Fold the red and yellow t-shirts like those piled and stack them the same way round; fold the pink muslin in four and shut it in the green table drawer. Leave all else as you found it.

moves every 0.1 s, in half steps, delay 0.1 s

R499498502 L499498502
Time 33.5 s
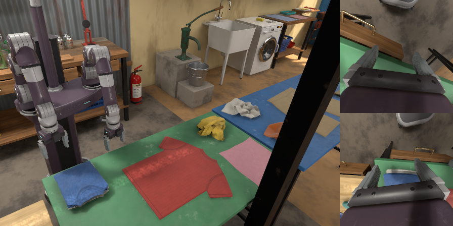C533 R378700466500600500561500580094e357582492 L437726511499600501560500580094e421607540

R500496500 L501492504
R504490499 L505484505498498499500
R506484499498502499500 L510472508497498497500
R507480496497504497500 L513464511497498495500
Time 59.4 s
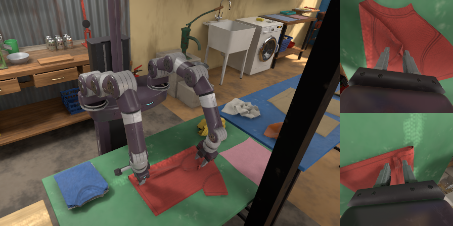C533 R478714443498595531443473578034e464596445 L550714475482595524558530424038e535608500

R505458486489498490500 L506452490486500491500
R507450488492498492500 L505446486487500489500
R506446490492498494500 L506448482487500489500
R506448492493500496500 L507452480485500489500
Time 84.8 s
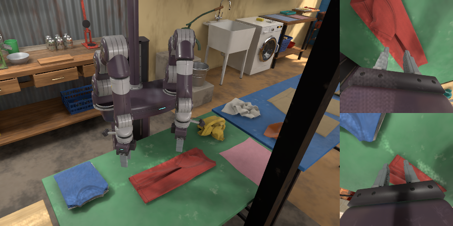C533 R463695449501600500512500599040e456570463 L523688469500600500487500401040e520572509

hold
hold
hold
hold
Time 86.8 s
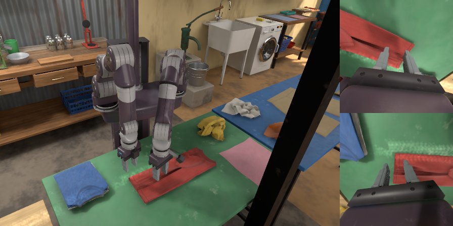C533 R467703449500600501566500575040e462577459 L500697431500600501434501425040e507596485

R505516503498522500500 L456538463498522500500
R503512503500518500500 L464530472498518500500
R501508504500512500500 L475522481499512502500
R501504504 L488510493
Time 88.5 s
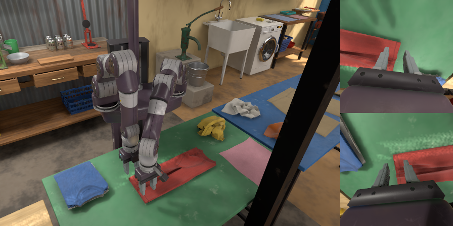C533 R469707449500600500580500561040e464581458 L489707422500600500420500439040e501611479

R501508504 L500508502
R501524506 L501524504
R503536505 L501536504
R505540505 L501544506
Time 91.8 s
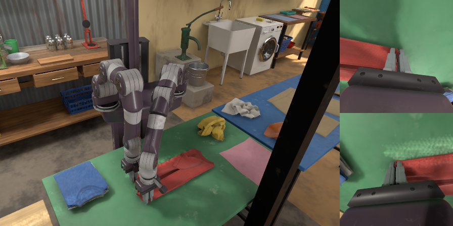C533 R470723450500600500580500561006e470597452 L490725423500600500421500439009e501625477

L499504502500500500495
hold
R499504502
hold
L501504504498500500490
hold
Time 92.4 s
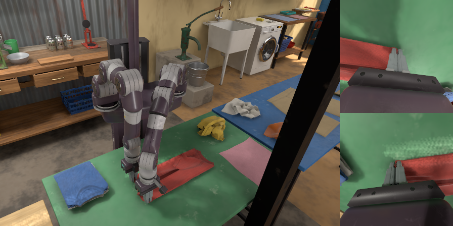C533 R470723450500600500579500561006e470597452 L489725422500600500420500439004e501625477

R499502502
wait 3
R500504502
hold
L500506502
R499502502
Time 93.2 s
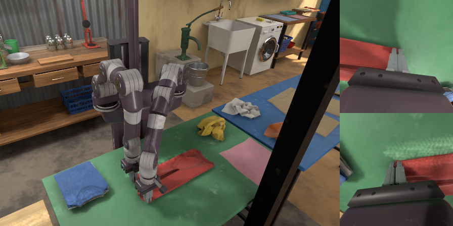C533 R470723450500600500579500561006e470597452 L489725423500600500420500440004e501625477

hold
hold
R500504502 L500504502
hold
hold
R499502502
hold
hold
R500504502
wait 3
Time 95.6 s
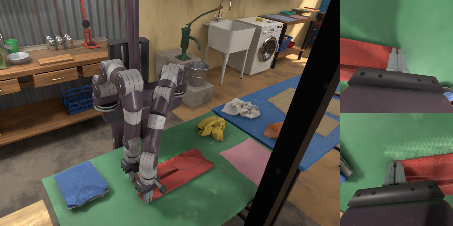C533 R470723450500600500579500561006e470597452 L489725422500600500420500440004e501625477

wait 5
L500506502
hold
R499502502 L501504504
hold
hold
R501504504
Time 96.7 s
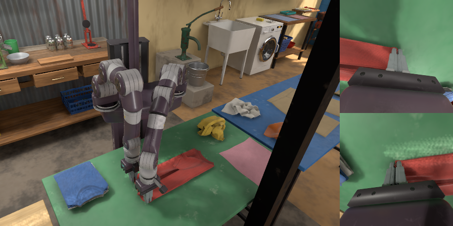C533 R470723450500600500579500561006e469597452 L490725423500600500420500440004e501625477

hold
L500506502
R499502502
hold
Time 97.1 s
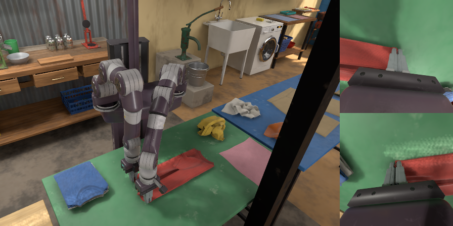C533 R470723450500600500580500561006e470597452 L489725422500600500420500440004e501625477

hold
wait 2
Re509506494
Re514504488
Re515506484
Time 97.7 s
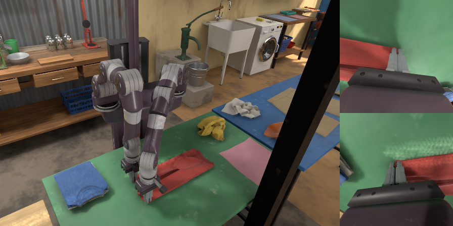C533 R470723450500600500580500561006e470597451 L489725422500600500420500440004e501625477

Re515504484
Re515504484
R501500504 L501502504
R503496505 L503498505500498500500
R506488507 L508490506
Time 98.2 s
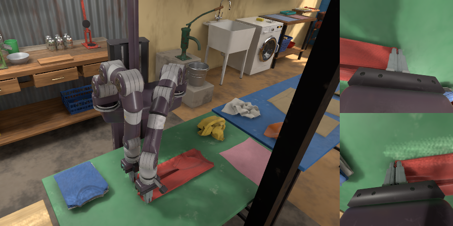C533 R470723451500600500580500561006e470597451 L490725423500600500420500440004e501625477

R508480508 L511482510
R513474511 L511474512500498500500
R515470513 L513468511
R517466512498500500500 L518464514
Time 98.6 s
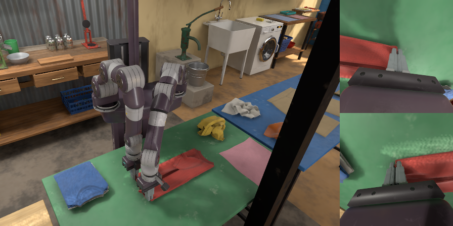C533 R472720452500600500580500561006e471593454 L491721424500600500421500439004e502620477

R520462516 L521460518502498500500
R523458519 L523456519
R526456521 L527456520500498500500
R527458518 L527460520500496500500
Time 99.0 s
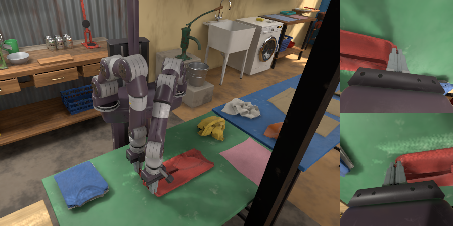C533 R476711455500600499580500561006e472585461 L495713427500600500422500438004e504610480

R525466517 L523466519
R523474517502500501500 L518472516
R522472515500500502500 L520472516
R525466517 L527468520502498500500
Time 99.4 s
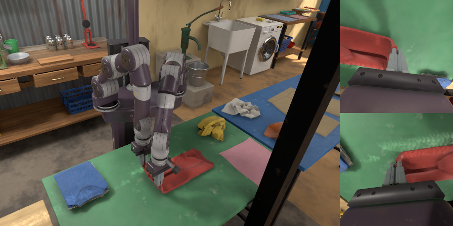C533 R481704459500600500580500561006e474578467 L501705431500600500423500437004e507602483

R530464524 L531462525500496500500
R534466529 L533464527
R536466528 L536466528502498500500
R537470526 L537468526502498500500
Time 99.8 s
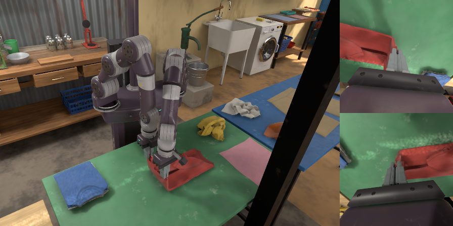C533 R487697463500600500580501561006e474572475 L507698436499600499424499435004e511593487

R538474528 L538472528
R538476528 L538476528500496498500
R538478530 L538478528
R538482530 L538480530502498500500
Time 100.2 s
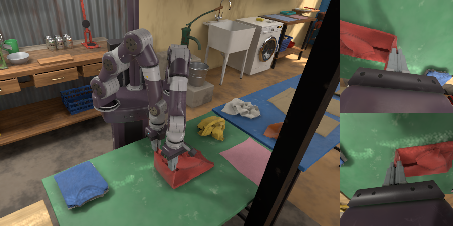C533 R496691469499600499580501561006e475568483 L515692441500600499425499434004e516586492

R538486530 L538484530502498500500
R540488529 L540490529
R538492530 L540492529500498500500
R538498530 L540494529500496500500
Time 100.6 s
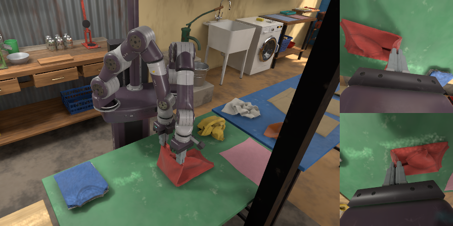C533 R504687476499600500580501561006e477568489 L524689448500600500426500433004e520582497

R538500530 L538500530
R538502530 L538502530501498498500
R538504530 L538504530501496498500
R538508528 L538508528
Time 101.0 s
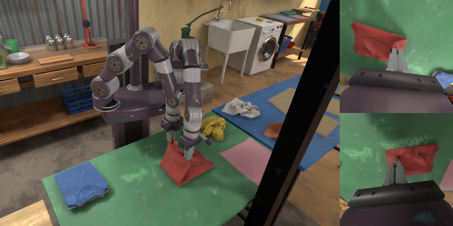C533 R513687482499600500580501561006e481570493 L533688454500600500427500432004e525579501

R536514528 L538512528500498500500
R536516528 L538514528500498500500
R535518527 L535518527500498498500
R533522527 L533522527500496498500
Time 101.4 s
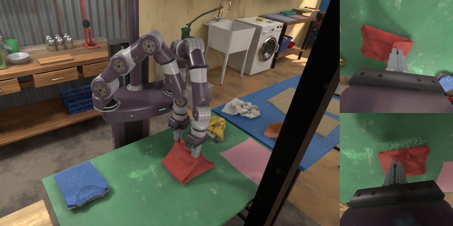C533 R522690488499600500580501561006e487574497 L541691460499600500428500430004e530579503

R531526525 L533524525
R531528525 L533526525
R531530525 L531530525500498498500
R528532524 L530532524500496498500
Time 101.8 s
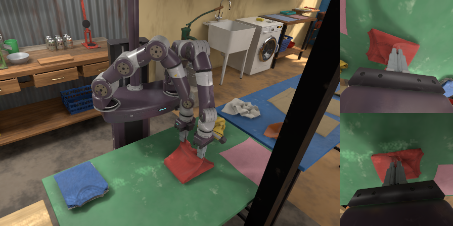C533 R529696494499600500580501561006e494580500 L549697466499600500429500429004e535582503

R528534522 L528534522
R526536521 L526534521
R523536519 L526536521500498498500
R521536518 L523536517500496498500
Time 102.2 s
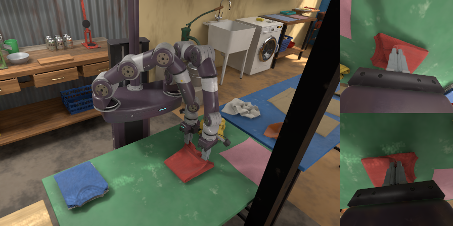C533 R536704499499600500580501561006e500589503 L556705471499600500430500428004e541587502

R520534516 L520534516
R516530515 L518530514500498500500
R511526512 L513526511
R509522510 L508522508500498498500
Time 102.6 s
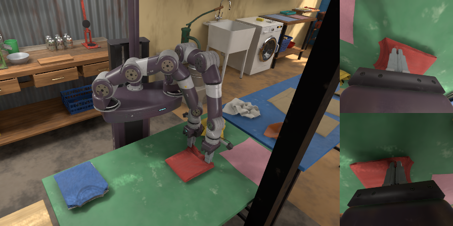C533 R541712502499600500580501561006e504597505 L561713475499600500432500427004e546592501

R508520508 L508516508
R505514505 L506512507
R503508503 L503508503
L500504502
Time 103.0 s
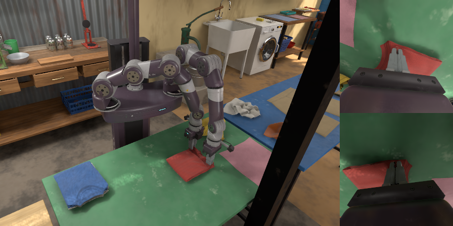C533 R543717504499600500580501561006e506601506 L563718476500600500432500426004e548596500

R499500502 L498500500500498500500
hold
hold
R496498501
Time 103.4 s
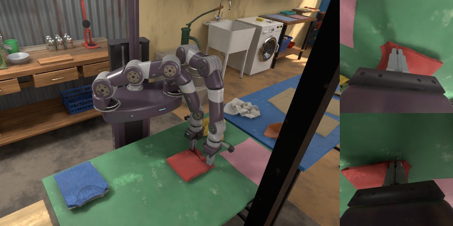C533 R544718504500600500580500561006e506602506 L563718477500600500433500426004e548596500

hold
L496498501
L496498499
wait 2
R502500501 L501500504
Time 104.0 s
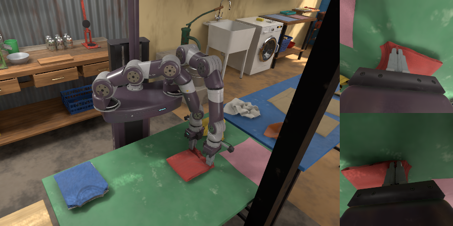C533 R544718504500600500580500561006e506602506 L563718476500600500433500426004e548596500

R505500503 L503502505500500498500
R505500505 L506502507
R505500505 L506500507
L503500503
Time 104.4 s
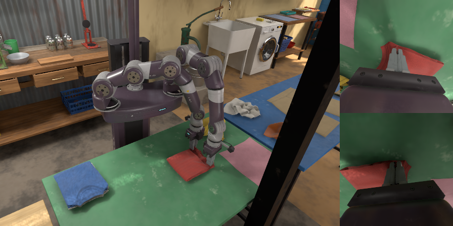C533 R545718505500600500580500561006e507603506 L564719477500600500433500426004e549597500

hold
L498498500
R498498500
hold
hold
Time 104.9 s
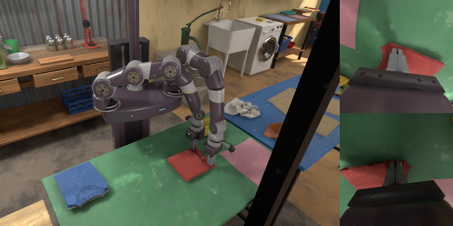C533 R545718505500600500580500561006e507603507 L565719478500600500433500426004e549597500

hold
R496498499
hold
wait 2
R501496504498498500540 L503496503498498500540
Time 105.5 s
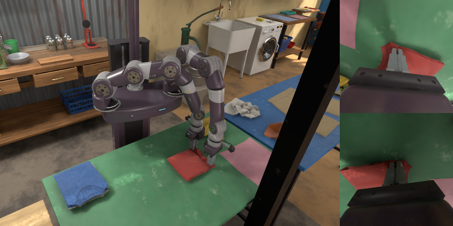C533 R545718505500600500580500561006e507603506 L565719478500600500433500426004e549597500

R506494507499498502540 L506494507497496503540
R508492508497500503540 L508492508497492503540
R510492508497500503517 L510490508499490502519
R508492508497500503500 L508490508499492502500
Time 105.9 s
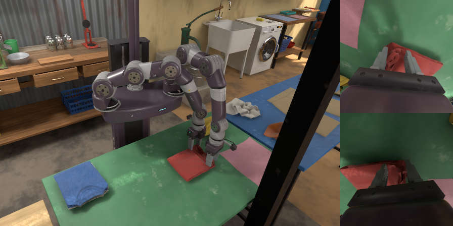C533 R547717506498600498579503561057e507603508 L567718479498600498436498423056e551596502

R506494507499500502500 L506492507499494502500
R503496503 L503496505
R500496502
L498498500
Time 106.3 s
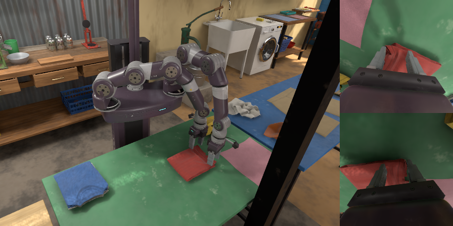C533 R548716507496600497579505561056e508604509 L568717480497600497439496421056e553595504

hold
hold
R502504501498500500504 L499502506500498500504
R507508502498502500500 L500508510500496500500
R504512501 L500512508
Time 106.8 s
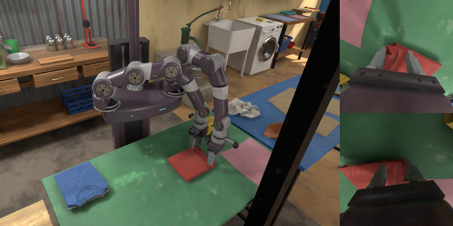C533 R549716507496600497579505561061e508605509 L568717480497600497439496421056e553595504

R500514500 L500514502
R496514501 L498514500
R496512501 L496514501
R498506500
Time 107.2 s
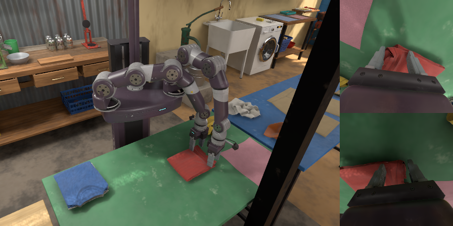C533 R550720507496600496580506560060e509608509 L568721481497600498440496420060e554598503

hold
hold
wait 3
R498500500 L498500500
R498504500 L498502500
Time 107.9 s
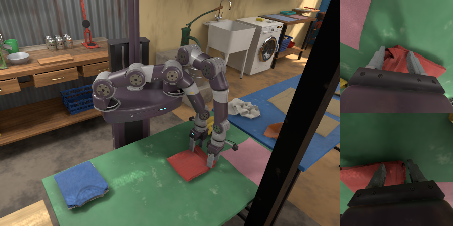C533 R550721507496600496580505560060e509609509 L568722481497600497440496420060e554599503

R498506500 L498504500
R496504501 L498504500
R496504501 L498504500
R498506500 L499504502
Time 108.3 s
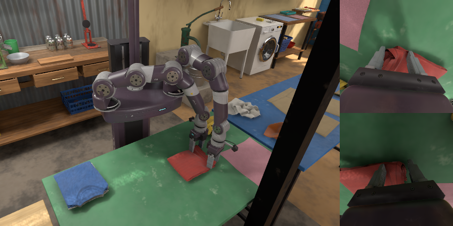C533 R549722507496600496580505560061e509610509 L568723481497600497440496420060e554600503

R498506500 L499504502
R496506501 L498502500
hold
L498502500501500498500
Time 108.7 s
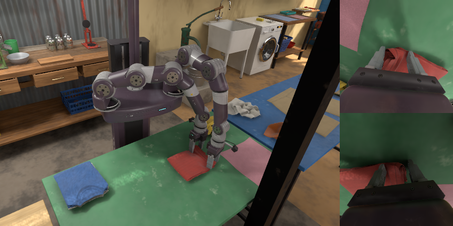C533 R549723507496600496580506560061e509611509 L568724481497600497440496420060e554601503

R498504500 L498504500
hold
hold
hold
hold
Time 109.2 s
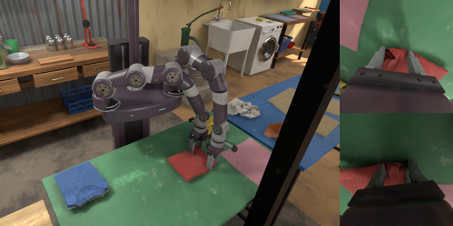C533 R549723507496600496579506560061e510611510 L568724481497600497440496420060e554601503

R498504500
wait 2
R498504500502500500460 L499504502500500500490
R498504500502500500460 L499504502500500500490
R498504500501500498460 L499504502501500498490
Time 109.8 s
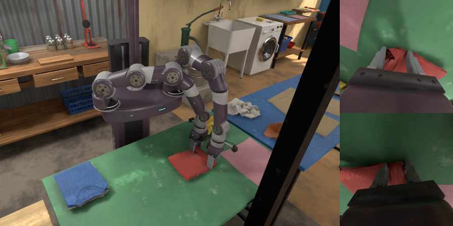C533 R549723507495600496579506560031e510611509 L568724481497600497440496420050e554601503

R499506502501500498490 L499504502501500498490
R499504502502500500490 L499504502502500500490
R498506500500500500494 L499504502502500500490
R498504500500500500495 L499504502502500500490
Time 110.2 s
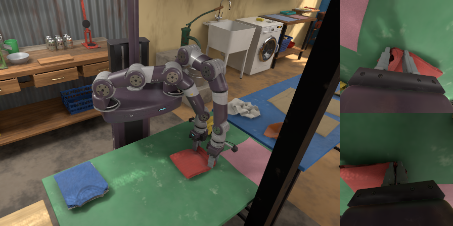C533 R549723507496600496580506560007e510611509 L568724481497600497440496420031e554601503

L499504504501500498490
L499504504500500498490
L499504502500500500490
L499506502502500500492
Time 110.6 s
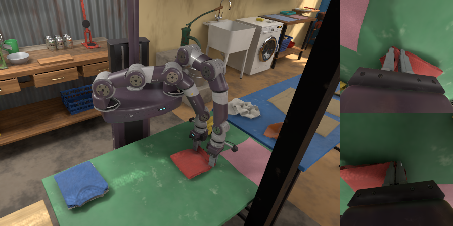C533 R550723507496600496579506560007e510611510 L568724481497600497440496420012e554601503

L497504503502500500494
L497504503500500500495
hold
hold
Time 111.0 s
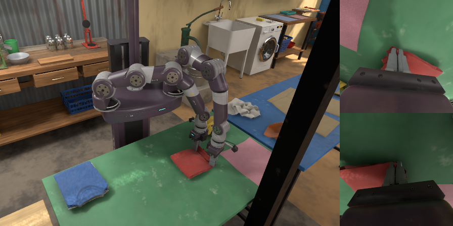C533 R550723507496600496579506560007e510611510 L568724481497600497440496420006e554601503

L497504503501500498500
hold
hold
hold
